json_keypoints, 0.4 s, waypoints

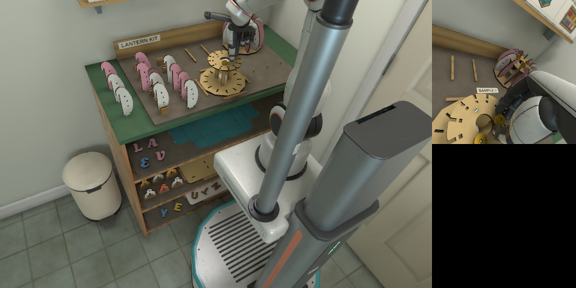R 562 -114 1009, -1 1 -100, 77 -64 -1, 20, tips 21 46 177, 34 88 178, 8 88 178, -14 57 93, -30 55 85. Base. Camera -336 526 1699, 55 -37 -75, -49 -87 7
{"arm": {"points": [563.6, -114.8, 1129.4, 546.9, -101.1, 1009.6, 578.0, -127.1, 1009.2], "thumb": [20.9, 45.9, 176.6], "index": [34.3, 87.7, 178.3], "middle": [8.5, 87.6, 178.3], "ring": [-14.1, 57.3, 93.4], "little": [-30.1, 55.5, 84.7]}, "base": [0.0, 0.0, 0.000]}

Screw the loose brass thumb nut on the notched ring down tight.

{"arm": {"points": [563.1, -115.3, 1128.8, 551.6, -101.8, 1008.9, 574.5, -127.4, 1008.7], "thumb": [21.0, 48.9, 176.6], "index": [33.3, 85.4, 177.8], "middle": [8.5, 81.2, 178.0], "ring": [-14.2, 57.5, 93.5], "little": [-30.3, 55.5, 84.1]}, "base": [0.1, -0.1, 0.000]}
